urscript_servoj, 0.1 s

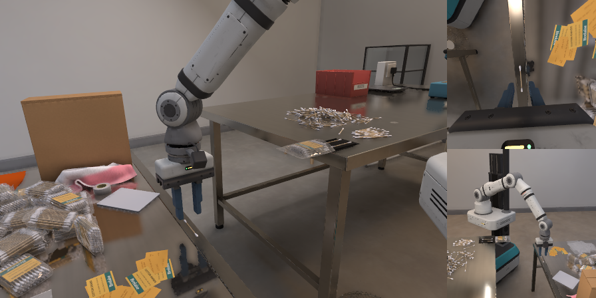R joints -85 60 77 0 43 39, 112 644 526, 0 0 -100, -72 70 0, 30. Torso joints 261. Camera -372 421 838, 91 26 -31, 27 -96 -4
servoj([-1.4897, 1.0542, 1.3425, -0.0003, 0.7418, 0.6878])
rq_move(184)
set_torso([0.261])

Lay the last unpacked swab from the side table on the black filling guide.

servoj([-1.4892, 1.0600, 1.3419, -0.0003, 0.7367, 0.6921])
